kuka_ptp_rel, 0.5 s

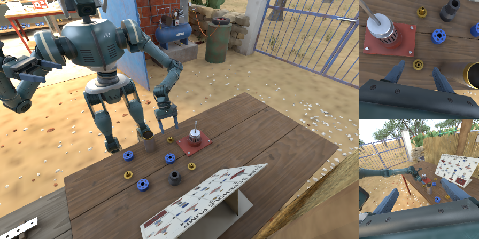R joints 12 46 32 137 -71 78 -17, 343 -218 424, 47 84 -25, 88 -48 6, 110. L joints 48 35 -57 93 -140 76 42, 564 175 83, 43 -6 -90, -10 -100 1, 72. Torso joints 439. Base. Camera 1112 -87 725, -63 37 -69, 52 86 -1

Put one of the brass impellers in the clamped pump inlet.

L: PTP_REL {A1 -0.51, A2 -0.55, A3 -0.42, A4 -1.35, A5 -0.59, A6 -1.33, A7 -0.40}
L: GRIP(64.5)
